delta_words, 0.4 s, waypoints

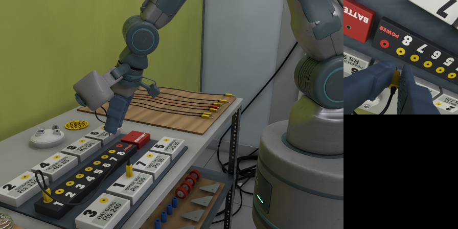R -153 322 740, -33 94 8, -23 0 -97, 11. Base. Camera 1283, 0 36 93, 100 0 0

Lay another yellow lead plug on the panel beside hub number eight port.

R right 3 down 26 near 1 tipaway 0 close 5 B500500500
